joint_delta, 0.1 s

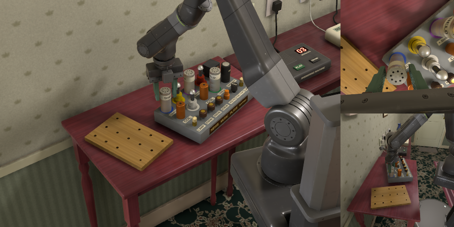R joints -37 43 93 0 44 38, 475 235 909, 0 0 -100, 0 -100 0, 46. Torso joints 494. Camera -954 607 2025, 75 -20 -63, -28 -96 -3

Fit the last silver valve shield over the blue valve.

R500459488500552500500
